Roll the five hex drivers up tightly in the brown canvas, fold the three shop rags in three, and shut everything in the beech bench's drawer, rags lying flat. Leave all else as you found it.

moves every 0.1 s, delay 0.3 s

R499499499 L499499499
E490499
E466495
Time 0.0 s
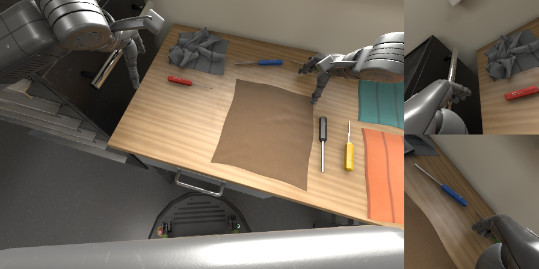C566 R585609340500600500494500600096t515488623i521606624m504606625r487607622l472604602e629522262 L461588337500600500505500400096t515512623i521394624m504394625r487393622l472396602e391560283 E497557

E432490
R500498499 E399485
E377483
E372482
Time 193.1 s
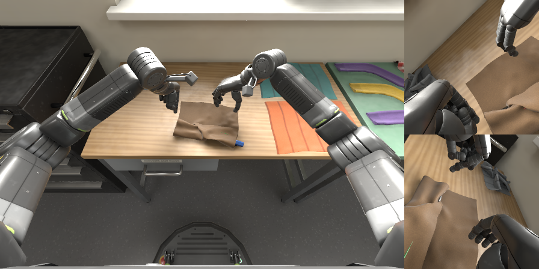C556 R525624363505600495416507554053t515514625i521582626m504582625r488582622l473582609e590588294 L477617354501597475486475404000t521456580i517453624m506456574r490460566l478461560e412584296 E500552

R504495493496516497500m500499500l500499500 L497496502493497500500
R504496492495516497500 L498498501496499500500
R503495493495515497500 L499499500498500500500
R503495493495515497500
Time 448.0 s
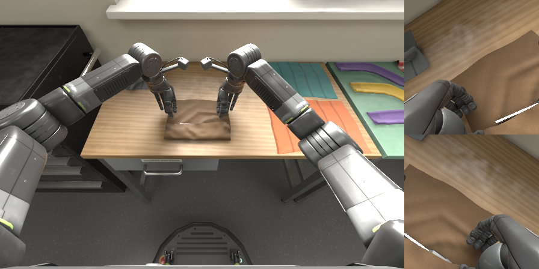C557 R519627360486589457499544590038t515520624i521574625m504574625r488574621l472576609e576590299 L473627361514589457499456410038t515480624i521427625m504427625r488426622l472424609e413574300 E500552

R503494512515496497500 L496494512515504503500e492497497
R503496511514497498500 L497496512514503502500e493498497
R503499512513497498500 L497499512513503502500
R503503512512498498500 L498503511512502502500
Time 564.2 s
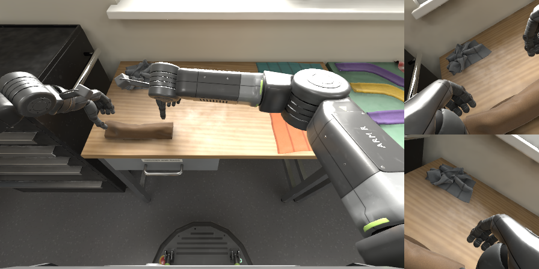C556 R472612354484599497500503600037t515520624i521572625m504572625r488572622l472576609e558562311 L427611340518598497500497400041t515484625i521427626m504428625r488428622l473426610e369563255 E500552

R509493526504489496500t500501500i500499500m500499500 L533484488501500505500t500495499i500503500m500501500l500501500
R506494522504489496500t500504499i500498500m500498500 L530486489501500505500t501486497i499506498m500502499
R505495518504491496500t500510498i500495499m500497499 L526488491501501504500t499500500i500499500m500499500
R503496512503494498500t500499500i500501500m500501500 L518491493501501503500t499505501m500499500
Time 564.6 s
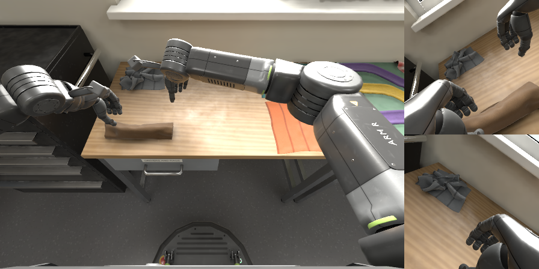C556 R476609366488599498490501599030t515524624i521569625m504569625r488570622l472572609e559559312 L437605335514599498500498400029t515476624i521432625m504431625r488430621l473427610e371563259 E500552

R502497507502496499500 L511494495501500502500
R502498503 L506497497
hold
R501499499
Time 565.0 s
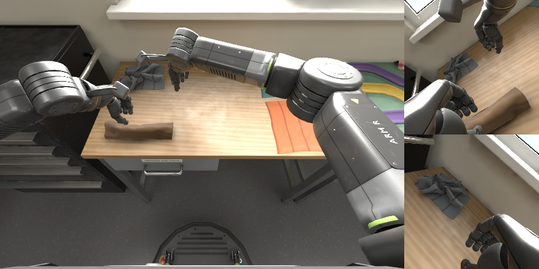C556 R478607375494600501476497597025t515528623i521567625m504568625r488570622l472572609e558558312 L447600332507600500500500400028t515474624i521432625m504431625r488430621l473428610e376565269 E500552

hold
hold
hold
B503503500
B511510500
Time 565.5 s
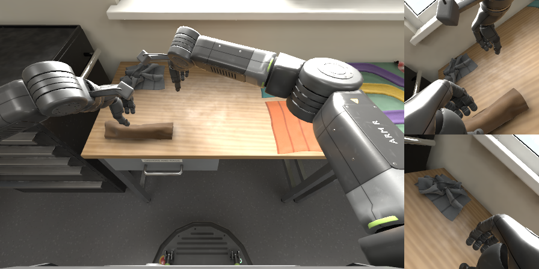C556 R479607375494600502475497597030t515524624i521569625m504569625r488570622l472572609e558558312 L448600331507600500500500400030t514476624i521431625m504431625r488430621l473428610e376565269 E500552

B522521499
B532531499
B539536498
B540537498
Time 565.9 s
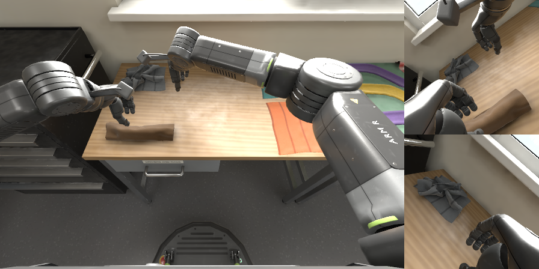C556 R478607376493600502475496597030t515524624i521569625m504569625r488570622l472572609e556558314 L448599332506600501500501400030t515476624i521431625m504431625r488430621l473428610e374565271 E500552

B538535498
B531529499
B520519500
B508508500
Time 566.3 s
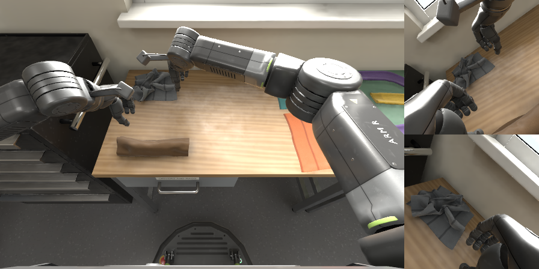C557 R479608375494600501475497597030t515524624i521569625m504569625r488570622l472572609e558558311 L448600331507600500500500400030t515476624i521431625m504431625r488430621l473428610e377565268 E500552

hold
hold
hold
hold
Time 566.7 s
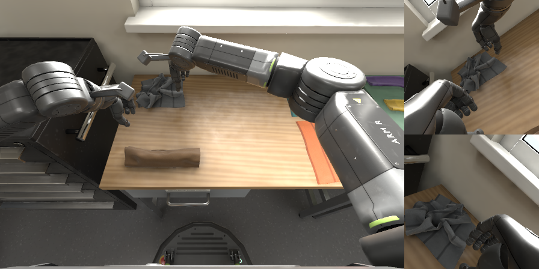C557 R479607374494600502475497597030t515524624i521569625m504570625r488570622l472572609e560558311 L449600330507600500500500400030t515476624i521431625m504431625r488430621l473428610e377565269 E500552

hold
hold
hold
hold
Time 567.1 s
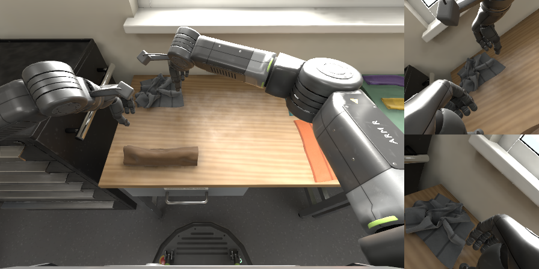C556 R478607375494600502475497597030t515524624i521569625m504570625r488570622l472572609e558558311 L448600331507600500500500400030t515476624i521431625m504431625r488430621l473428610e376565269 E500552

hold
hold
R500502499e498512500 L500502500e501508500
R500510499e497535499 L501509499e503524501
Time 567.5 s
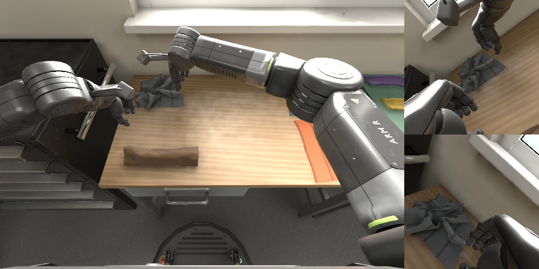C556 R479607375494600502475497597030t515524624i521569625m504570625r488570622l472572609e558558312 L448600331507600500500500400030t515476624i521431625m504431625r488430621l473428610e376565269 E500552

R501520499499500500500e495554498 L502519499499500500500e504539503
R502526500e493561498 L502524500e505545503
R502526500e492559497 L501525500e504544502
R501520499e490553497 L501520499e504540503
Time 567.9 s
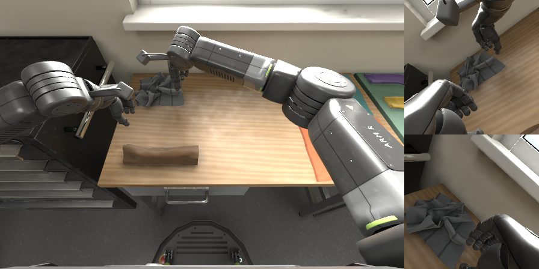C557 R478608374494600502475497597030t515524624i521569625m504570625r488570622l472572609e557562310 L448600330507600500500500400030t515476624i521431625m504431625r488430621l473428610e377567268 E500552

R500512498501500500500e489547498 L501513498e505537505
R501503498e488533497 L501504498501500500500e505527505
Re491516496 L501499498e504513502
R501496499
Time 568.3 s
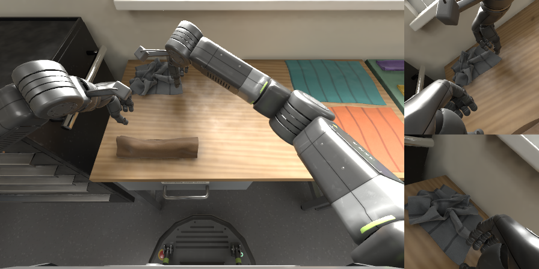C560 R479607368494600501475497597030t515524624i521569625m504570625r488570622l472572609e553579303 L448599324507600499500499400030t515476624i521431625m504431625r488430621l473428610e379577265 E500552

L501499499500500501500
hold
hold
R500502500 L501500499
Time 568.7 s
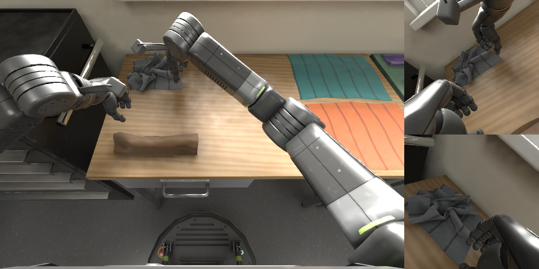C560 R479605368494600502475497597030t515524624i521569625m504570625r488570622l472572609e551582302 L448597324507600500500500400030t515476624i521431625m504431625r488430621l473428610e380579265 E500552

R500503501e501497502
R500504502e501495502
R501503503e501495502
R501504502500500499500e500496502
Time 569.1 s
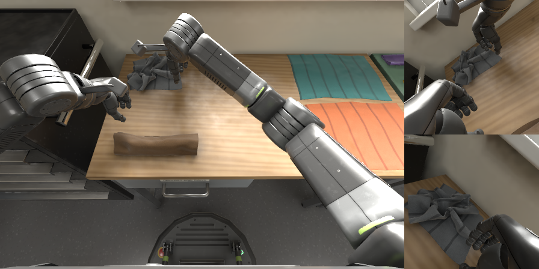C560 R478606368494600501475497597030t515524624i521569625m504570625r488570622l472572609e551581302 L448597324507600500500500400030t515476624i521431625m504431625r488430621l473428610e380579265 E500552

R501505502e500497502
R500504502e499496501
R500503502e500496501
R500503502e499497501
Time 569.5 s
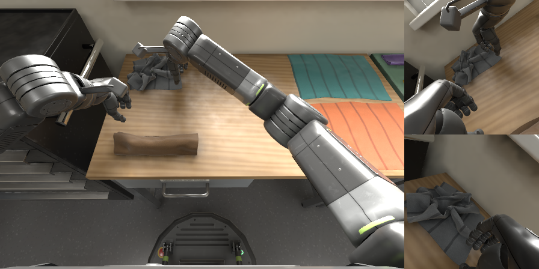C560 R478608369495600501475497597030t515524624i521569625m504570625r488570622l472572609e552580302 L448597323507600500500500400030t515476624i521431625m504431625r488430621l473428610e380579265 E500552

R501504502499499500500e499498501
R500504502e499497501
R500504502e499497501
R500504502e498497501
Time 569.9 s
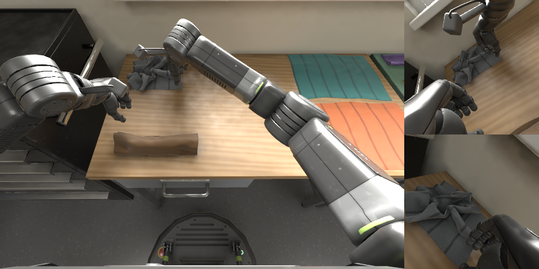C560 R478610371495600501474498597030t515524624i521569625m504570625r488570622l472572609e552578303 L448597324507600500500500400030t515476624i521431625m504431625r488430621l473428610e380579265 E500552

R501503502e498497501
R501504501500500499500e498497501
R500504501e497497501
R500504502e497498501
